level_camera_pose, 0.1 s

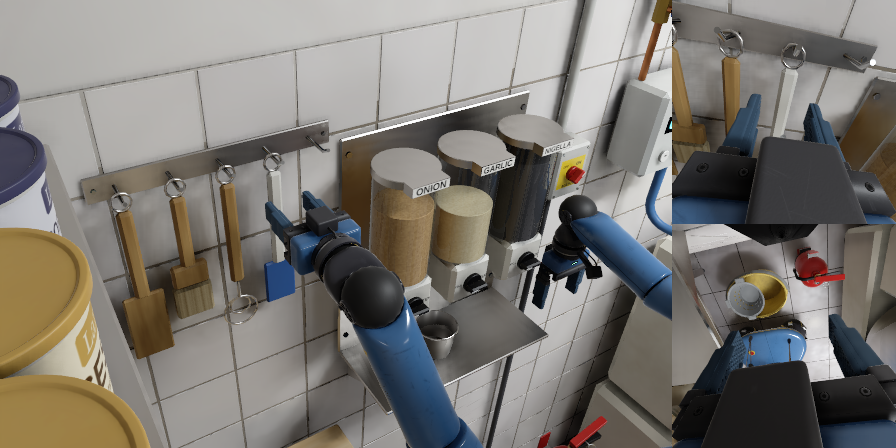R 503 935 1055, 0 100 0, 87 0 49, 94. L -65 500 752, -50 0 87, 87 0 50, 50. Camera 1947, 0 58 82, 100 0 0
R626734514500600500587500549094 L484625438450500587587500550050

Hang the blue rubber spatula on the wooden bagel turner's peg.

L481625444450500587587500550050
